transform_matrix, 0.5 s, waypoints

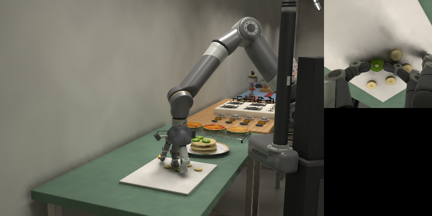R 121 487 21, 1 0 -100, 100 0 1, 30, tips 0 -30 158, 30 118 162, 0 23 160, -30 118 163. Base. Camera -1220 970 510, 94 -29 -17, -29 -96 1
matrix: 0.005 1.000 0.015 0.121 1.000 -0.005 0.001 0.487 0.001 0.015 -1.000 0.021; gripper: 0.030; thumb: 0.000 -0.030 0.158; index: 0.030 0.118 0.162; middle: 0.000 0.023 0.160; ring: -0.030 0.118 0.163
base: 0.000 0.000 0.000

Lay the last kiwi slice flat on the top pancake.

matrix: 0.004 1.000 0.013 0.121 1.000 -0.004 0.001 0.486 0.001 0.013 -1.000 0.030; gripper: 0.026; thumb: 0.000 -0.030 0.157; middle: 0.000 0.020 0.160; ring: -0.030 0.121 0.160
